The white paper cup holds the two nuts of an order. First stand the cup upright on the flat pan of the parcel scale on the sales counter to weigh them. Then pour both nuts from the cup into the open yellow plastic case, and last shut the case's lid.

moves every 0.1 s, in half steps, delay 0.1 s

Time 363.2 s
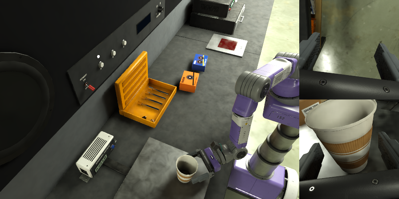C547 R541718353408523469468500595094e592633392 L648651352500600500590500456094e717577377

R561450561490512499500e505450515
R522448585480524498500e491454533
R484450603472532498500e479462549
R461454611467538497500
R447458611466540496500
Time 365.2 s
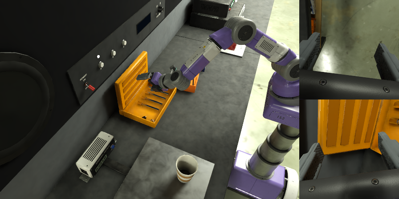C547 R487683455439558554565575493094e583611444 L648651352500600500590500456094e717577377

R443484565470530497500
R457486550480524498500
R477490528490514499500
hold
hold
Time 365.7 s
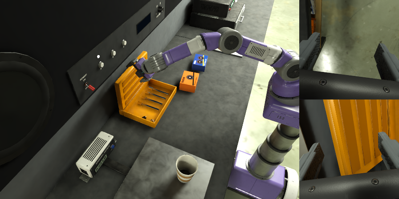C547 R477680466450568554563571469094e578622447 L648651352500600500590500456094e717577377

hold
R485518516
R473538532
R469544537
R470538532
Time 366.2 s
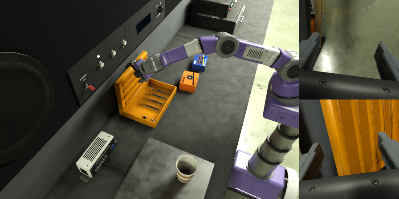C547 R472687472450568554563571469094e575632447 L648651352500600500590500456094e717577377

R478532524
R487526518
R491522513
R493518507
R503508497500500503500
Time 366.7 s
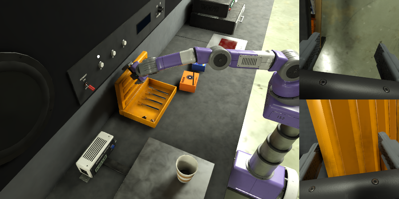C547 R469694477450568554563571469094e572645447 L648651352500600500590500456094e717577377

R517500491502500504500
R529500486502500504500
R537500480503500506500
R550504475505500507500e521424498
R564510469503500508500e524426492
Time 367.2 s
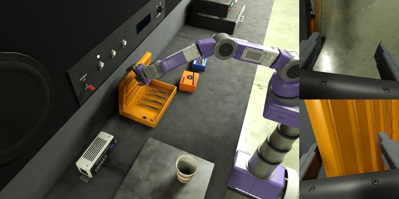C547 R477694472446563556559576471094e577626448 L648651352500600500590500456094e717577376

R574518464505500510500e525436482
R578528463506500511500
R575538463506502511500
R571546467506502511500
R562552470506500511500
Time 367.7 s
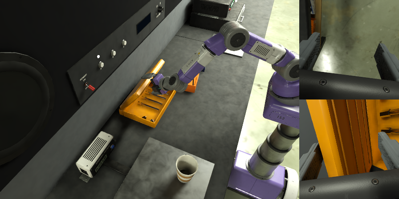C547 R498702462439553559549583475094e581615441 L648651352500600500590500456094e717577377

R554556474505500510500
R539552479503500508500
R526544486505502507500
R515536492503502506500
R508528497e490524499
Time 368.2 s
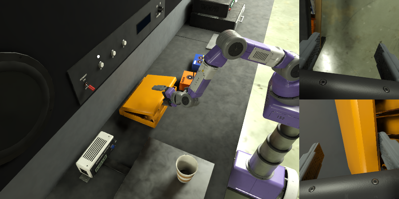C547 R507715457435546561542588479094e578622436 L648651352500600500590500456094e717577377

R504516498
hold
hold
hold
R515498489
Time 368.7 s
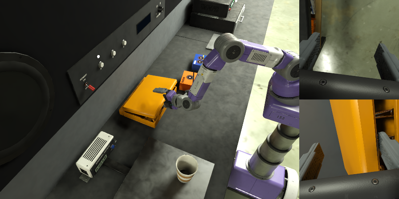C547 R508717457435546561542588479094e577624436 L648651352500600500590500456094e717577376

R532496477
R545490468
R547476467
R536448473
R523424483
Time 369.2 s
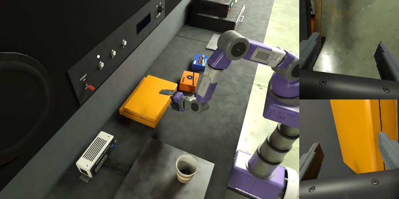C547 R517713450435546561542588479094e579619433 L648651352500600500590500456094e717577376

R515418489
R511424491
R508436491
R507452493
R504474496
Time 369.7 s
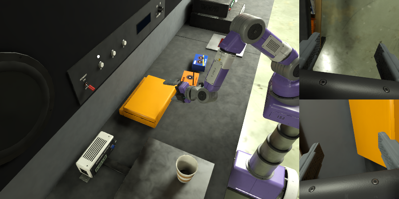C547 R521692447435546561542588479094e590601436 L648651352500600500590500456094e717577376

hold
hold
hold
hold
hold
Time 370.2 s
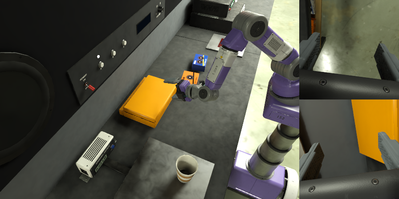C547 R521691447435546561542588479094e591601436 L648651352500600500590500456094e717577376

hold
hold
hold
hold
hold
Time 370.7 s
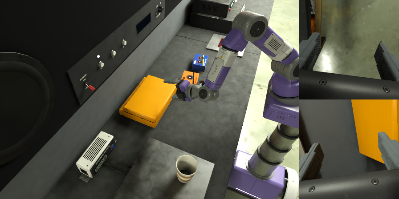C547 R521691447435546561542588479094e590601436 L648651352500600500590500456094e717577376

hold
hold
hold
hold
hold
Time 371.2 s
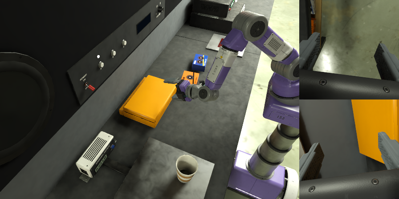C547 R521691447435546561542588479094e590601436 L648651352500600500590500456094e717577376

done
